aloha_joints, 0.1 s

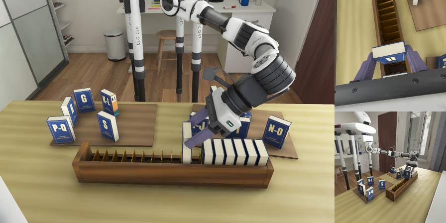R joints -34 76 75 70 65 86 74, 824 -146 888, -21 -67 -71, -95 31 -1, 60. Torso joints 597. Base. Camera 1212 -307 1259, -78 21 -59, 27 96 -2
[-0.589, 1.334, 1.306, 1.215, 1.140, 1.501, 1.293, 0.54, 0.597, 0.000, 0.000, 0.000]

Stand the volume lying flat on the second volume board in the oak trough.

[-0.586, 1.298, 1.328, 1.196, 1.163, 1.479, 1.328, 0.48, 0.597, 0.000, 0.000, 0.000]
